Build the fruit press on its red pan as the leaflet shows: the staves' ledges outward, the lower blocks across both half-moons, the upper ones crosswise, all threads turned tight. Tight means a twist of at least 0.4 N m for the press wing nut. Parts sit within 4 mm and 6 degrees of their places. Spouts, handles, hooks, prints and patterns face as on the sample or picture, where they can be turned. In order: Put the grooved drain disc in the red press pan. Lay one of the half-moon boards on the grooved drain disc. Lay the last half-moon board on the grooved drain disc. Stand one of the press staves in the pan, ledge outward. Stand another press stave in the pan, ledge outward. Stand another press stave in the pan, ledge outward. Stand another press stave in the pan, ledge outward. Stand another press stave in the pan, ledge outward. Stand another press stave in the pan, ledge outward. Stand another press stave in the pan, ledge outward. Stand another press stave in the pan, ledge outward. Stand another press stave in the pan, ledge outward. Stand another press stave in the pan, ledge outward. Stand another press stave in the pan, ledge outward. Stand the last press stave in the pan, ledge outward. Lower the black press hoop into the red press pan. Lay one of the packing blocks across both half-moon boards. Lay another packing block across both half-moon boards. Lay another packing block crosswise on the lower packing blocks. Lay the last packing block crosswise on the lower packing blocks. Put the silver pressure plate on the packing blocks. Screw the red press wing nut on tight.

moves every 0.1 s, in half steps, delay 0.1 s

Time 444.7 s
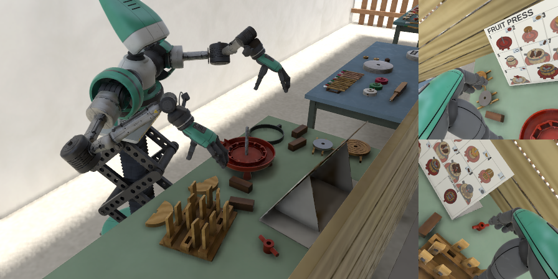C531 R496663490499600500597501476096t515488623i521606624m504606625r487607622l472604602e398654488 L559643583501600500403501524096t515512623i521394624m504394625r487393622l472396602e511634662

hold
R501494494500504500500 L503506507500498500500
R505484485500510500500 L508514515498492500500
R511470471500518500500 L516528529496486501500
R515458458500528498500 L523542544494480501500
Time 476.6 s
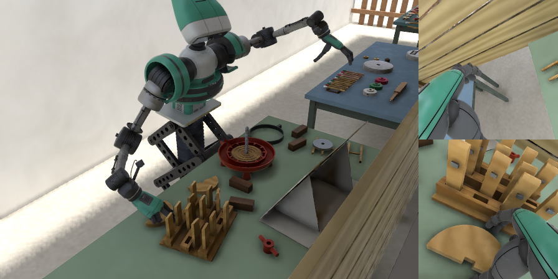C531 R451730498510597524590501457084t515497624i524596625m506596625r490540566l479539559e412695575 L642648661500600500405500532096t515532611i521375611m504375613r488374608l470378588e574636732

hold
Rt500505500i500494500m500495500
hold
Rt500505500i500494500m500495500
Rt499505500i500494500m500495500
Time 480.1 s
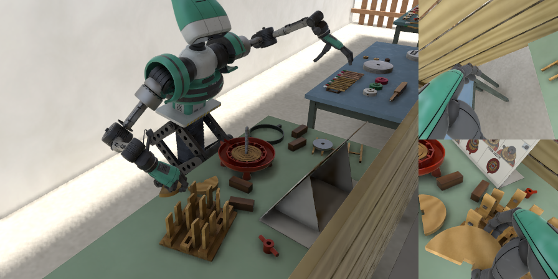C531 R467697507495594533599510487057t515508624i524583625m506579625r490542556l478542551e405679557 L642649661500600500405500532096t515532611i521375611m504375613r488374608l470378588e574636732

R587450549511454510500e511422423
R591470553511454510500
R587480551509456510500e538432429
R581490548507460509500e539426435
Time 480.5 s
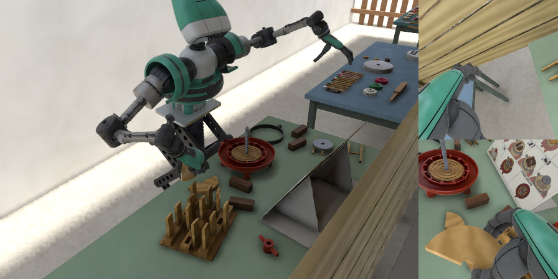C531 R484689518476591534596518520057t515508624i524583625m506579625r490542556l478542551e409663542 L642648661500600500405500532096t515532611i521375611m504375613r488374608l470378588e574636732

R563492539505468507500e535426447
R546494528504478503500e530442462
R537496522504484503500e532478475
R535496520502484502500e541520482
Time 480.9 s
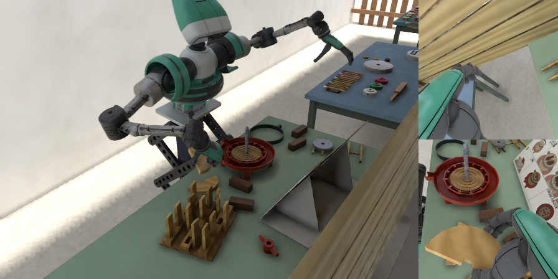C531 R494688524466588532590522537057t515508624i524583625m506579625r490542556l478542551e415652534 L642649661500600500405500532096t515532611i521375611m504375613r488374608l470378588e574636732

R537496522502482502500
R551494535503472505500
R575490553503460509500e611546476
R590484567500450510500e630520473
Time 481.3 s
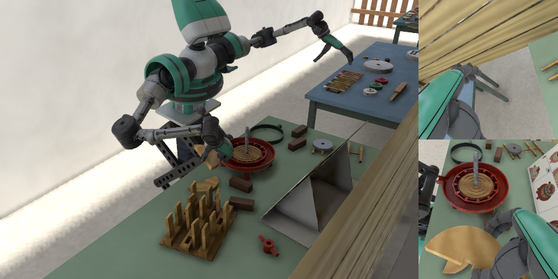C531 R505687531456586525579524556057t515508624i524583625m506579625r490542556l478542551e433662529 L642648661500600500405500532096t515532611i521375611m504375613r488374608l470378588e574636732

R591480574498444510500e633496477
R587480575499444508500e630482487
R583480576499444506500e627468494
R579478578499444506500e623456504
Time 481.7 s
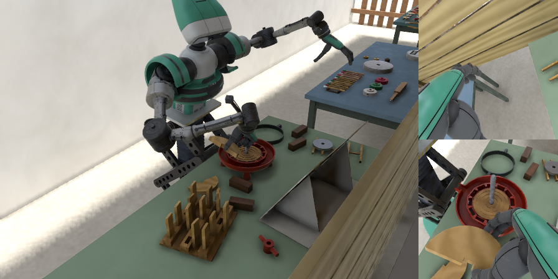C531 R523683546444583504549529582057t515508624i524583625m506579625r490542556l478542551e460659526 L642648661500600500405500532096t515532611i521375611m504375613r488374608l470378588e574636732

R574478579497444506500e621448514
R570478578497446504500e614442525
R562478579500446500500e604438531
R552474579500446498500e591436537
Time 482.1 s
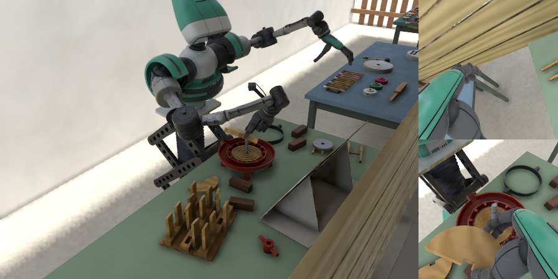C531 R537679561444581480512531594057t515508624i524583625m506579625r490542556l478542551e484647531 L642648661500600500405500532096t515532611i521375611m504375613r488374608l470378588e574636732

R542474580503446496500e580440541
R530476576505446495500e566446541
R519482570509446495500e550450539
R502492565513450492500e534458528
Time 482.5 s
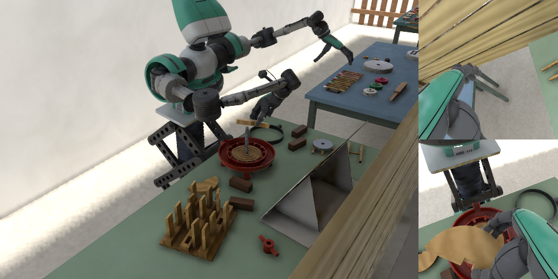C531 R544675574456582464480530593057t515508624i524583625m506579625r490542556l478542551e496638537 L642649661500600500405500532096t515532611i521375611m504375613r488374608l470378588e574636732

R486500563520452491500e514464514
R467508564526456492500e500472502
R457510566532458493500e494480497
R450516561533464495500e489504490
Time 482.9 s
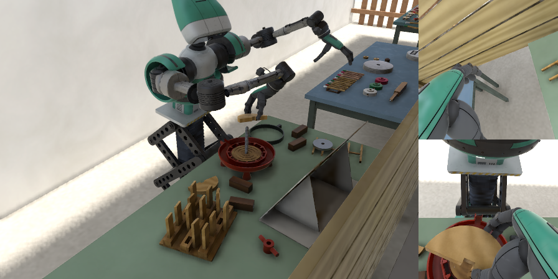C531 R541675588473590465450518585057t515508624i524583625m506579625r490542556l478542551e501630541 L642649661500600500405500532096t515532611i521375611m504375613r488374608l470378588e574636732

R448520548531470497500e486526486
R456520531526480500500e486532486
R467518519520486501500e486526488
R480512509512494500500
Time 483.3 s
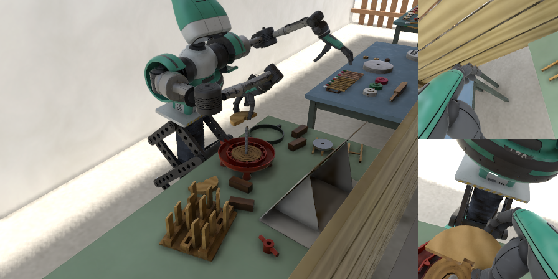C531 R532680597480596479434503575057t515508624i524583625m506579625r490542556l478542551e498633538 L642648661500600500405500532096t515532611i521375611m504375613r488374608l470378588e574636732

hold
R498500502502500500500
hold
R500498500500500502500
R500492500t501530496r500501499e502514502 L500492502
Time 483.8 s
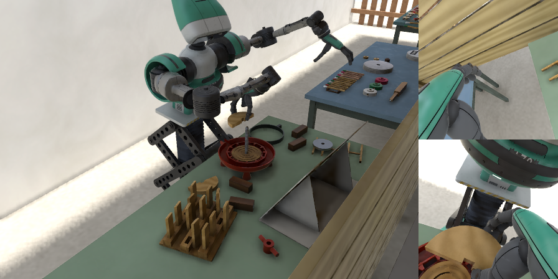C531 R530681598481597483433500574057t515508624i524583625m506579625r490542556l478542551e497635537 L642649661500600500405500532096t515532611i521375611m504375613r488374608l470378588e574636732

R498480500e499534506 L498478502e498484502
R498464500498500498500e496536513 L498460502498500498500e498472500
R498450500e494522521 L496446501e501468494
R498442502e496508526 L496442501e506468489
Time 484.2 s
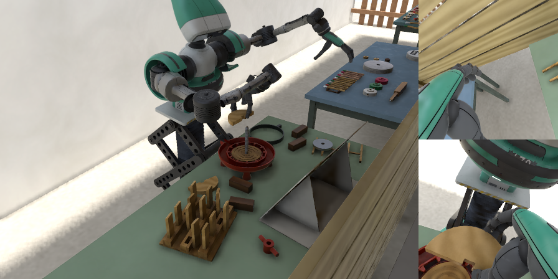C531 R530675598481597482433501574057t514508625i524582625m506579625r490543556l478542551e496641540 L642643662501600499405501531096t515532611i521375611m504375613r488374608l470378588e574632732

R500448500e496496524 L498448500e506466489
R500458500e497486520 L502458498e503466492
R500462500e495474515 L502464498e501470492
R500460500e494460511 L502464498502500500500e501470492
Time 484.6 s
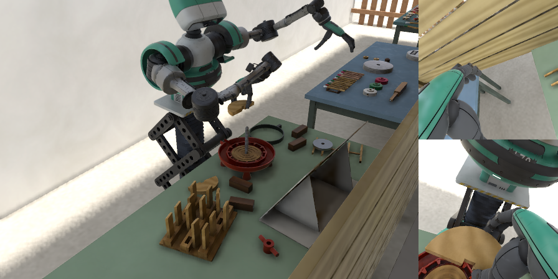C531 R530666598482597482433501574057t514508625i524582625m506579625r490543556l478542551e495640543 L642633662501600499405501532096t515532611i521375611m504375613r488374608l470378588e575626730

R500460500e492450509 L500462498e502470490
R500468500500500502500e493452507 L500468500e499470496
R500482498e495470505
Re498490502 Le501500496
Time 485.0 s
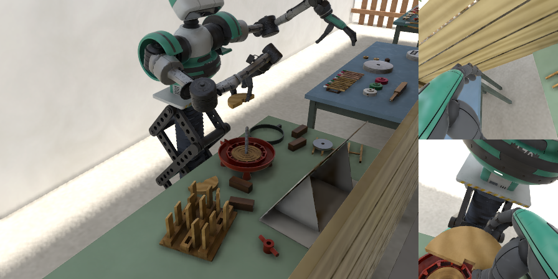C531 R530658598481596482433501574057t514508625i524582625m506579625r490543556l478542551e494631545 L642625661500600500405500531096t515532611i521375611m504375613r488374608l470378588e575620729

R500502500t503530495m500486497
L500500498
L500496498500500500500
hold
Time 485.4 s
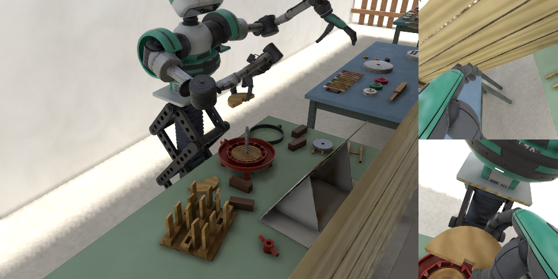C531 R530658598480596482433500574057t514508624i524582625m506579625r490543556l478542551e493630545 L642626661500600500405500531096t515532611i521375611m504375613r488374608l470378588e575620728

R503492494498496500500e504482499
R509486483494494501500e507458495
R520478467485488504500e515420496
R529474448479480505500e521386506
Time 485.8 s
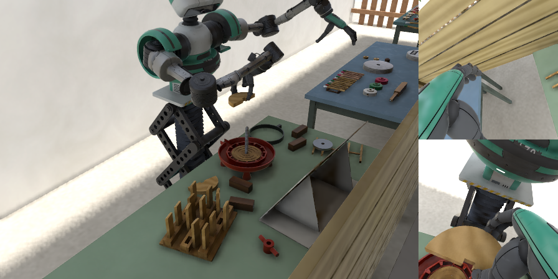C531 R531656596480596478431502572057t514508624i524582625m506579625r490543556l478542551e495621545 L642625661500600500405500531096t515532611i521375611m504375613r488374608l470378588e575620728

R540472431471474503500e521362520
R544478418465470502500t504530496e522366536
R539506425467474501500e521400544
R527544444478482500500e517452533
